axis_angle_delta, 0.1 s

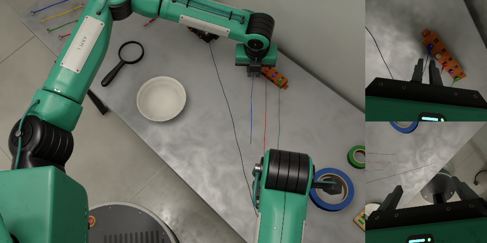R 573 79 226, 0 0 -100, 0 -100 0, 110. L 611 496 27, 1 0 -100, 98 -18 1, 14. Camera 455 -78 1062, -6 39 -92, 99 -8 -10

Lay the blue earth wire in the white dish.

right position: 0.0 0.0 0.0; rotation: 0.77 -0.62 -0.13 0.1
left position: 0.0 0.0 -0.4
